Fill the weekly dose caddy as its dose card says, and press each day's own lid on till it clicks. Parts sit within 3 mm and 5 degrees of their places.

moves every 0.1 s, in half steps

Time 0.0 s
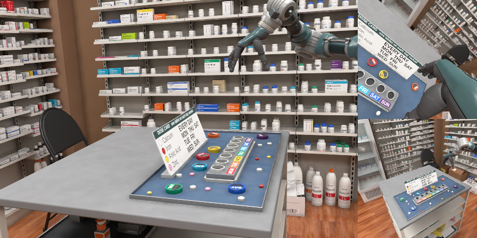C512 R559522562500600500404500527096t515488623i521606624m504606625r487607622l472604602e630506616

R501498496
Rm500498500
Ri498500500m500481499r500489501l500498501
Ri496500500m500456485r500458494l502476507
Ri495500500m502445462r502437467l506446496
Rm502459456r503449447l507439468
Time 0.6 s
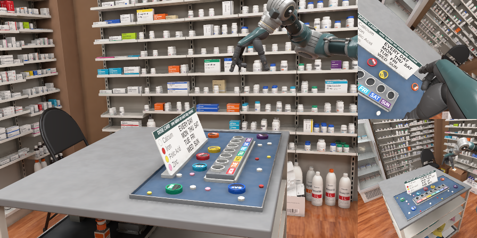C512 R559522562500600500404500527076t515488623i517605624m505553599r488550603l476563606e630506616

Ri498500500m502482469r502477457l505461455
Rl501489465
Rm500499494r500500496l500500486
Ri500499500m500500495r500501495l500501493
Rt500506501i500494501
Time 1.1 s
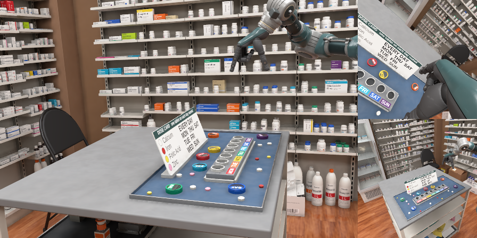C512 R559522562500600500404500527071t515488623i516604624m506543575r490540568l478538561e630506616

R503500499t500511501i500489501
Rt500512501i500486498
R501500496t500511499i499486492
Rt500511494i500486485
R501500496t500512485i501489485
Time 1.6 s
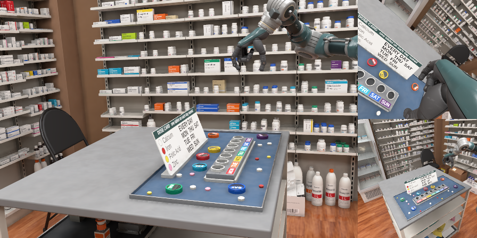C512 R559522562500600500404500527040t515507621i515580614m506543574r490540566l478539559e630506616

Rt500511484i501490491
Rt500509488i501490497
Rt501511495i500495500
Rt502510498i501495500
Rt500505498i501493497m500500499r500500499l501500499
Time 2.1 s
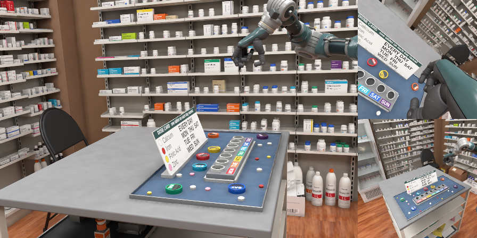C512 R559522562500600500404500527018t517524606i517569608m506543574r490540566l478539559e630506616

Rt500498500i500498500m500500501r500499500l501500500
Rt500499500m500500501r500499500
Rt501501501i500500501m500500501r500500501
Rt501510497i502490496m500500498r500501498l500501499
Rt500502500i500501500m500501500r500501500l500500501
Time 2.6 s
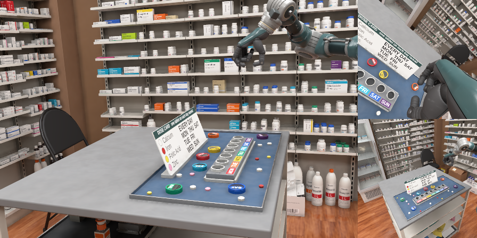C512 R559522562500600500404500527013t517526606i518565607m506543574r490540566l479539559e630506616

Ri499503501l500500501
Rm500500501r500500501l500500501
hold
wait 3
R502498494
hold
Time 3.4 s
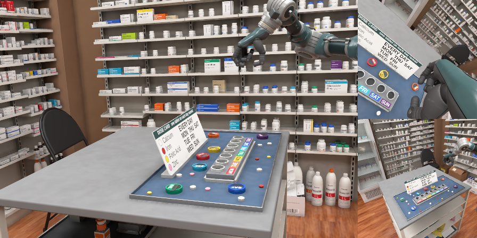C512 R559522562500600500404500527015t517526606i517568608m506543574r490540566l478539560e630506616

R504498495
hold
hold
hold
B502501505
B506503517
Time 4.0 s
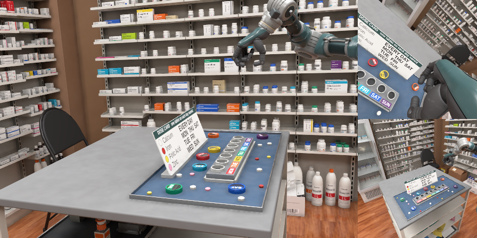C512 R560522561500600500404500526015t517526606i517568608m506543574r490540566l478539560e630506616

B511506535
B516510552
B521513564
B523514570
R501498496 B523514571
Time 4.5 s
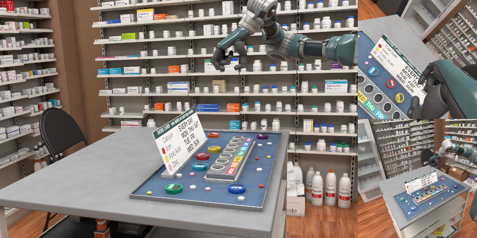C512 R537522532500600500400500506015t517526606i517568608m506543574r490540566l478539560e599506603

B521513566
B518511557
B514508543
B508505527
hold
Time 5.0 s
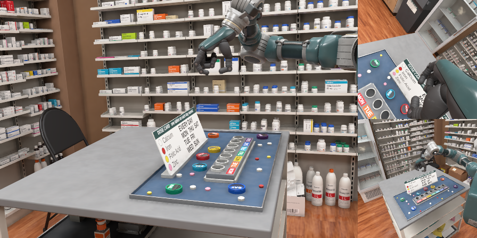C512 R525522507500600500401500489015t517526606i517568608m506543574r490540566l479539560e571506585

hold
hold
hold
hold
hold
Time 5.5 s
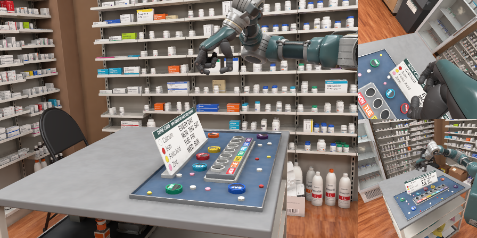C512 R526522508500600500401500490015t517526606i517568608m506543574r490540566l479539560e571506585

hold
hold
hold
R503500497
R504502495499500497500
R508508494496500494500
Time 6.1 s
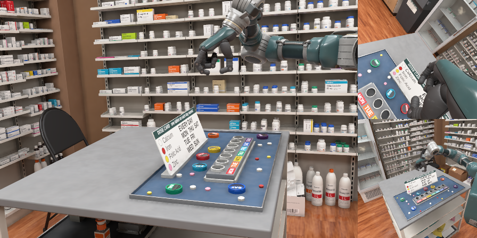C512 R526522508501600499401501490015t517526606i517568608m506543574r490540566l479539560e571506585

R512512491491500490500
R517516489488500485500
R521518488485502482500
R526522486483502477500e511512512
R529522483480504474500e512508513
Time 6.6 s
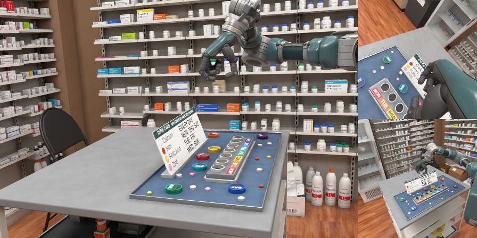C512 R530526506512599490401511490015t517526606i517568608m506543574r490540566l479539560e572509586

R534522480475504470500
R540522478472506465500
R542518477470508460500
R545512474468510457500e514520514
R548504472465512454500e519518517
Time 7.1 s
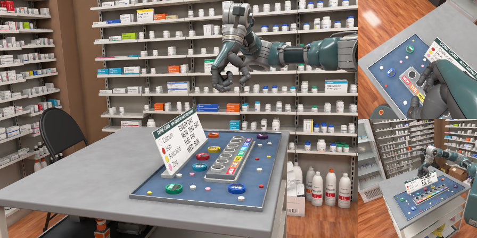C512 R541531499544583464410542489015t517526606i517568608m506543574r490540566l479539560e575513589

R550498473463514449500e524518521
R547488474460516444500e523522519
R543478475459520441500e525524519
R538464475458522439500e527520520
R531450477457522436500e529516521
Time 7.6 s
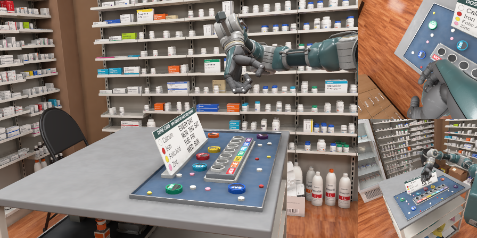C512 R554525492566536434439577480015t517526606i517568608m506543574r490540566l479539560e581518594

R523438478456524433500e529512521
R513426481454528431500e531508521
R503416484453530428500e533504522
R491406488451532428500e531500520
R477402492452534426500e529490519
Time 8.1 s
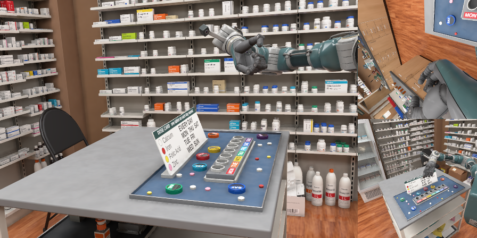C512 R555503487547467418485588456015t517526606i517568608m506543574r490540566l478539560e588519599

R465406496454536425500e533484522
R454414503456540421500e533482520
R447432513459544418500e536480519
R440458521464544415500e539482522
R436484532469544413500e538480520
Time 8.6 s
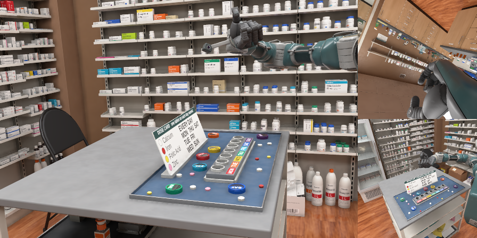C512 R541483489486429431518567428015t517526606i517568608m506543574r490540566l479539560e596515604

R434510543472546412500e540482520
R435538558475548408500e546488520
R442564573476550405500
R452582589478550405500
R466596603479550410500
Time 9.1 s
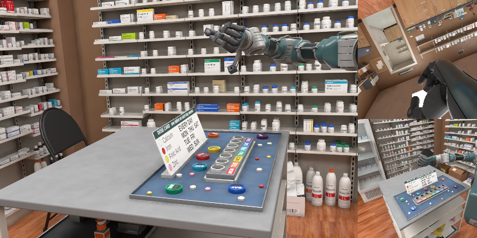C512 R520495507410469470522526406015t517526606i517568608m506543574r490540566l478539560e607510609

R482604610478550412500
R503608611479550414500
R522602612480546419500
R539596607479544422500
R552586599477542426500
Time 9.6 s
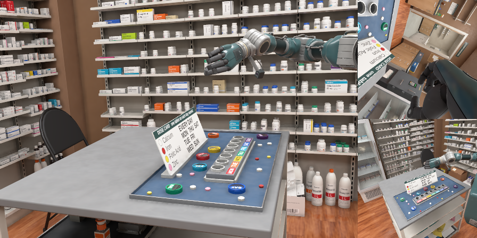C512 R520524538409540510490503401015t517526606i517568608m506543574r490540566l479539560e624511613

R565574587477538433500
R573562575478534437500
R580550562478530441500
R582540550477526445500
R582530537477524450500
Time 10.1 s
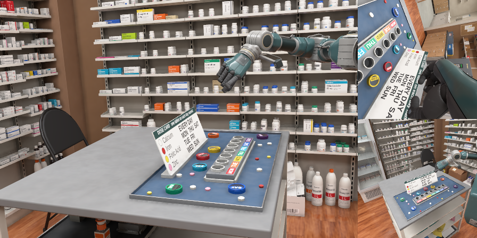C512 R540542558449584519462498408015t517526606i517568608m506543574r490540566l479539560e640511613

R577520527480520455500
R574512520480516459500
R567506513481514464500
R561500509483512469500
R551498505486508474500e533466490
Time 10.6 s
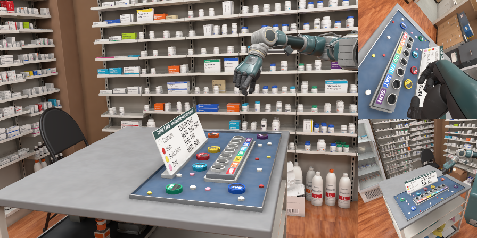C512 R559546564484598509448499414015t517526606i517568608m506543574r490540566l479539560e651511612

R544496503486506478500e531466492
R536496500490506481500e522476493
R528496499492504487500e517496495
R519496500495502490500
R511498500
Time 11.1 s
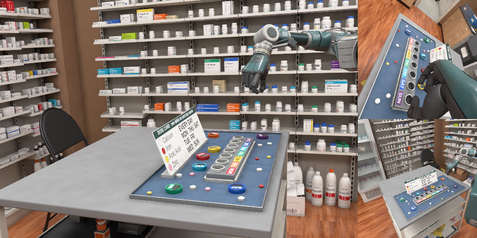C512 R568545565499600500445500417015t517526606i517568608m506543574r490540566l479539560e657506610

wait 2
R501500498500500500500
hold
R501502496
R506516496
R510536495
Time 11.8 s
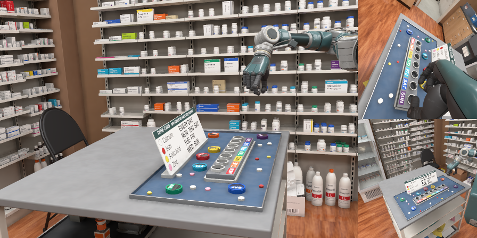C512 R569547565500600500445500417015t517526606i517568608m506543574r490540566l479539560e657506610

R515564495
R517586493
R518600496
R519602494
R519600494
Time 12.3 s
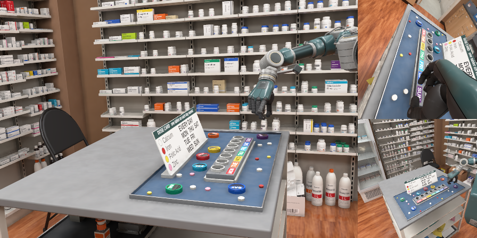C512 R574570564500600500445500417015t517526606i517568608m506543574r490540566l478539560e660504609

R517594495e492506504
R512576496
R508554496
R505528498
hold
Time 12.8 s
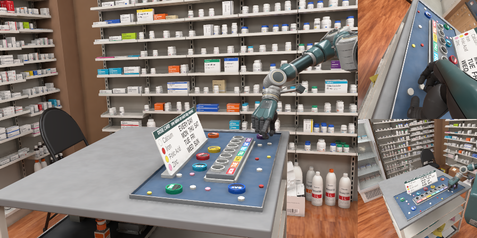C512 R576585563500600500445500417015t517526606i517568608m506543574r490540566l479539560e657504610

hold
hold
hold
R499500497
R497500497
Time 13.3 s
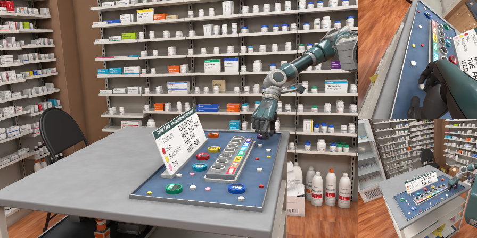C512 R576585563500600500445500417015t517526606i517568608m506543574r490540566l479539560e657504610

hold
R499498497
hold
hold
R498488489
R493480476
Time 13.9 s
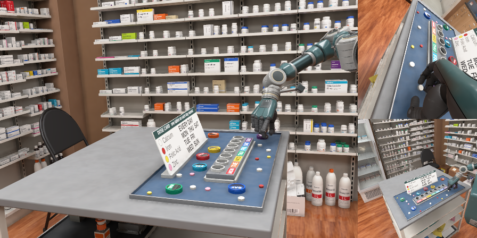C512 R575584563500600500445500417015t517526606i517568608m506543574r490540566l478539560e657504610

R486480455
R481488438
R478496429
R478506429
R483514445
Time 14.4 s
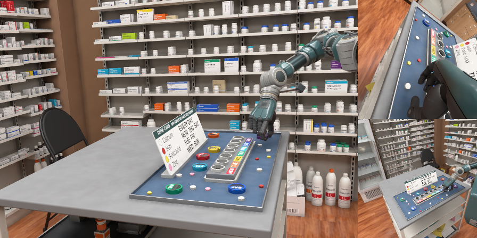C512 R571583547500600500445500417015t517526606i517568608m506543574r490540566l479539560e646505612

R491520465
R498514482
R501506492
hold
hold
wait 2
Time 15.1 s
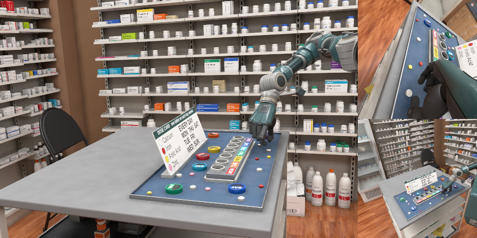C512 R570585544500600500445500417015t517526606i517568608m506543574r490540566l479539560e640507613

hold
R503500499
hold
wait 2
R503516497
R504532495
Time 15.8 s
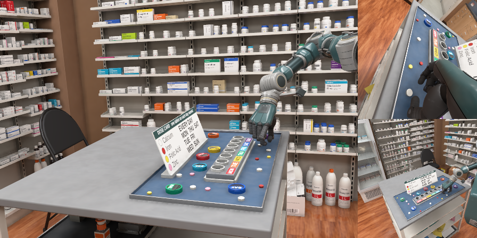C512 R570586544500600499445500417015t517526606i517568608m506543574r490540566l479539560e640507613

R503536497
R503528497
R501520496
R501516496
hold
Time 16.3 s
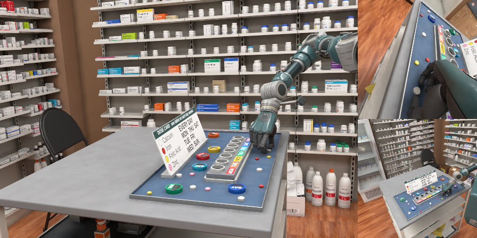C512 R570592543500600499445499417015t517525606i517567607m506543574r490540566l479539560e637508613

R503510499
hold
Ri500501502
R503508499t501502501i500499502
R503506499t501505501i500496502
R503504499i500496501
R503504499i500496501
Rt500503500i500495501
